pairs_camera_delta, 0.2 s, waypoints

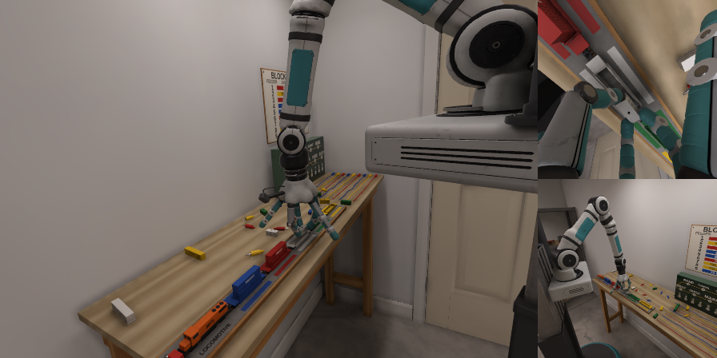R 93 137 769, 13 94 31, 51 -33 79, 32, tips 0 -24 146, 109 -36 133, 14 19 146, -15 20 147, -109 -35 133. Base. Camera 370, -9 -97 -24

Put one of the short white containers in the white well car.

position x=+0 y=+3 z=+1 rotation rx=-1.8 ry=-1.5 rz=+0.1 grip=-3 thumb thumb_x=+0 thumb_y=+1 thumb_z=+0 index index_x=+0 index_y=+0 index_z=+0 middle middle_x=-2 middle_y=-1 middle_z=-1 ring ring_x=+1 ring_y=+0 ring_z=+0 little little_x=+0 little_y=+0 little_z=+0 | base forward=+0 left=+0 turn_left=+0.0
